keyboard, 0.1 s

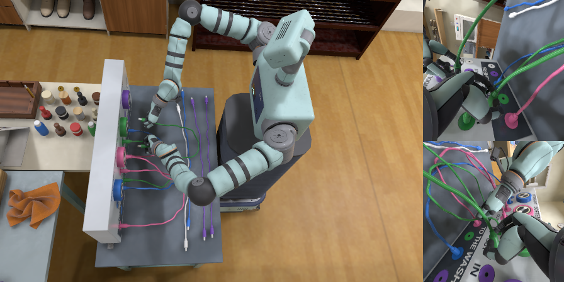R -137 1194 642, -57 81 8, -12 2 -99, 4, tips 15 27 90, 15 49 91, 5 38 53. L -136 1267 556, -57 82 -5, 21 9 -97, 4, tips 14 -27 90, 17 -49 91, 6 -38 52. Base. Camera 1382, 11 90 43, 99 -12 0

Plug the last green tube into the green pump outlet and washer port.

R> a11 f6 s8 q3 x4 L> a9 f19 w10 e3 x4
